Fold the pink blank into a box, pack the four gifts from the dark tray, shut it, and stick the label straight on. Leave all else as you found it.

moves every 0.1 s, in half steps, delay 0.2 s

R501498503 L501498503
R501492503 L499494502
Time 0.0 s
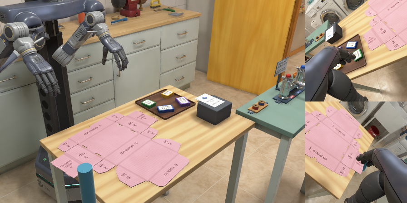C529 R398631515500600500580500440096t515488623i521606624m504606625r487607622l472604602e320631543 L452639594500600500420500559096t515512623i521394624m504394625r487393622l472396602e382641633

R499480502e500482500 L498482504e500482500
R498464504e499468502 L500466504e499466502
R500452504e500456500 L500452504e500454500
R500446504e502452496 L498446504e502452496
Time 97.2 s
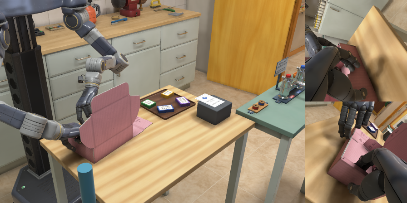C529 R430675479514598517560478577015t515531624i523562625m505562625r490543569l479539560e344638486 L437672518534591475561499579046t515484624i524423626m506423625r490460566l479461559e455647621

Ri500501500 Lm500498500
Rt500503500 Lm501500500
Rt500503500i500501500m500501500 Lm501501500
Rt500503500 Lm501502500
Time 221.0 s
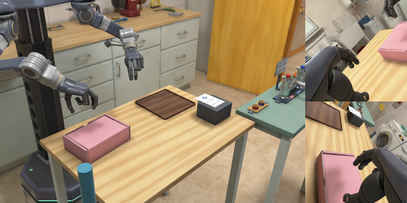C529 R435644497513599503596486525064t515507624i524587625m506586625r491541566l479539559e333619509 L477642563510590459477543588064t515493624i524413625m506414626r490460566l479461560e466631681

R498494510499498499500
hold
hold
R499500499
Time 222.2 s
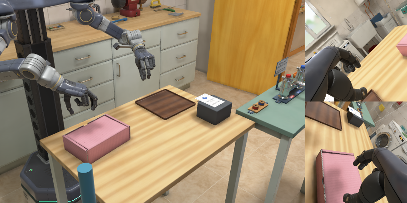C529 R434644496514599504596486525064t515507624i524587625m506586625r491541566l479539559e333619508 L494641564520586453469551581041t515482625i524425625m506426626r490460566l479461560e463633683

L593494515486480491500t500500499m500501500
L593496515486480491500t500494499i499504499m500503499r500500499l500500499
L593496515486480491500t500498500i500501500m500500499r500500499l500499500
L593496515486480491500t500496500i500502500m500503499l500500499
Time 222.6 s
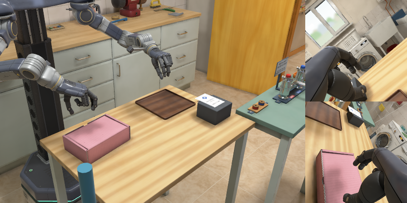C529 R434644496514599504596486525064t515507624i524587625m506586625r491541566l479539559e333619508 L516640567532580448461561570034t515478624i524430625m506429626r490460566l479461560e462635683

L593494515486480491500t500501500i500498500m500499500r500500501l500500501
L590498515486480491500t500501500i500499500
L578516516483482489500
L562538518479484484500
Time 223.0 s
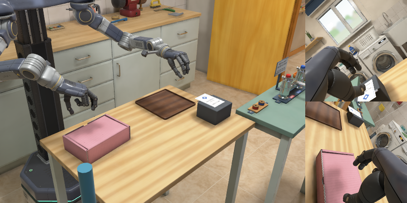C529 R434644496514599504596486525064t515507624i524587625m506586625r491541566l479539559e333619508 L538639570544572446456570557029t515475624i524431625m506431625r490460566l479461560e463636678

L531560514479490481500l500500499
L506578509482496481500
L501574501485500484500
L503560494489500489500
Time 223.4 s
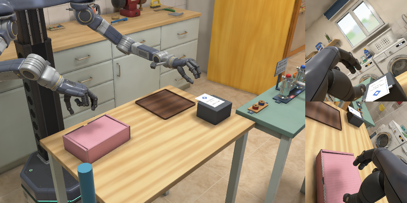C529 R434644496514599504596486525064t515507624i524587625m506586625r491541566l479539559e333619508 L549649573557558441460582542031t515476624i524430625m506430625r490460567l479461560e461640674

L503532494
hold
L499496501
hold
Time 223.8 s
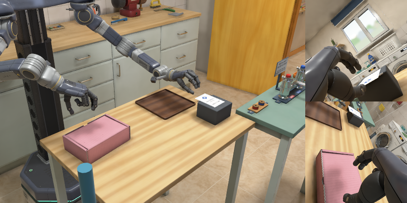C529 R435644496514599504596486525064t515507624i524587625m506586625r491541566l479539559e333619508 L550659572560550438465587536031t515476624i524430625m506430625r490460567l479461559e461642671

hold
hold
L499498499
hold
L500498500
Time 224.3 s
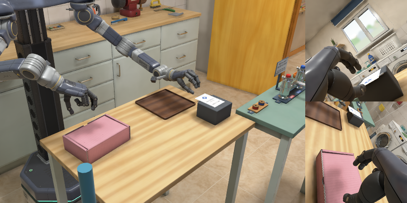C529 R434644496514599504596486525064t515507624i524587625m506586625r491541566l479539559e333619508 L550659572560550438465587536031t515476624i524430625m506430625r490460567l479461559e461642671

hold
hold
hold
L506504492t500496500i500504500m500504500
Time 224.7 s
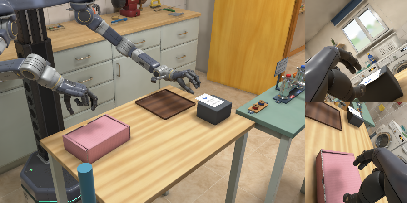C529 R434644496514599504596486525064t515507624i524587625m506586625r491541566l479539559e333619508 L550659572560550438465587536031t515476624i524430625m506430625r490460567l479461559e461642670

L514512483
L517516480t500496500i500505500m500504500
L519516482t500497500i500505500m500504500
L517516480t500497500i500505500m500504500
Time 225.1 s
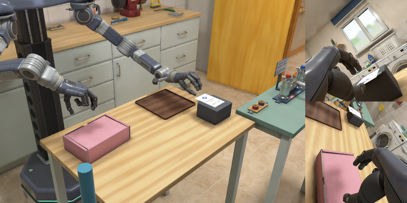C529 R434644496514599504596486525064t515507624i524587625m506586625r491541566l479539559e333619508 L553661569560550438465587536024t515473624i524434625m506434625r490460567l479461559e463641668

L516512482t500497500i500505500m500504500
L509506492t500497500i500505500m500504500
L501500499t500497500i500505500m500504500
L499498501t500496500i500505500m500504500
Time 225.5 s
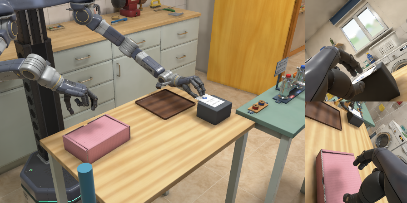C529 R434644496514599504596486525064t515507624i524587625m506586625r491541566l479539559e333619508 L557665565560550438465587536015t515470624i524440625m506438625r490460567l479461559e467639660

Lt500496500i500505500m500504500
Lt500496500i500505500m500504500
Lt500496500i500504500m500504500
Lt500496500m500504500
